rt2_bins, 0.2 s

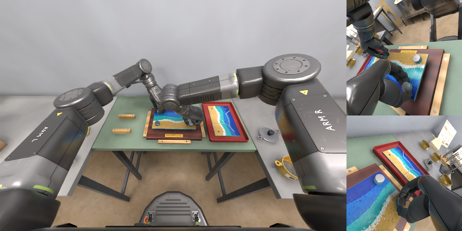R 446 -89 68, 0 0 -100, 25 -97 0, 18, tips 15 30 124, 24 62 125, 6 62 125, -10 43 56, -22 42 51. L 534 80 66, 0 0 -100, 68 73 0, 16, tips 15 -30 124, 24 -61 125, 6 -61 126, -10 -43 56, -22 -42 50. Base. Head 0 46. Camera 92 1 522, 66 0 -75, 0 -100 0

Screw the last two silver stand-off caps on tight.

0 128 128 128 128 128 128 247 128 128 128 128 128 128 128 128 128 128 128 128 128 128 128 128 128 128 128 128 128 251 128 128 128 128 128 128 128 128 128 128 128 128 128 128 128 128 128 128 128 128
